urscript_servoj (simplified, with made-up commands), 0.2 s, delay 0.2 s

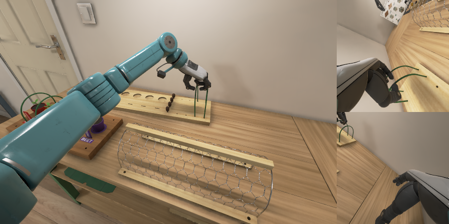R joints 89 54 -27 118 70 -115 43, 502 -308 239, 0 0 -100, 100 0 0, 96, tips 15 -12 123, 21 106 124, 4 106 125. L joints 98 24 -57 47 95 -71 -70, 735 177 126, 35 -5 -93, -17 98 -11, 7, tips 17 -31 107, 18 -63 108, 6 -43 74. Torso joints 172. Base. Head 27 37. Camera 206 40 417, 70 37 -61, 46 -89 0
right: servoj([1.5547, 0.9453, -0.4796, 2.0513, 1.2276, -2.0115, 0.7444])
right: rq_move(0)
right: set_thumb([0.015, -0.012, 0.123])
right: set_index([0.021, 0.106, 0.124])
right: set_middle([0.004, 0.106, 0.125])
left: servoj([1.7162, 0.4266, -0.9927, 0.8172, 1.6576, -1.2406, -1.2139])
left: rq_move(237)
left: set_thumb([0.017, -0.031, 0.107])
left: set_index([0.018, -0.063, 0.108])
left: set_middle([0.006, -0.043, 0.074])
set_torso([0.172])
set_base([0.000, 0.000, 0.0000])
set_head([0.4789, 0.6530])

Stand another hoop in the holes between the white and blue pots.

left: servoj([1.7082, 0.4296, -0.9913, 0.8225, 1.6560, -1.2361, -1.2159])
left: rq_move(255)
left: set_thumb([0.017, -0.036, 0.107])
left: set_index([0.018, -0.058, 0.108])
set_base([0.000, 0.000, 0.0004])
set_head([0.4770, 0.6546])
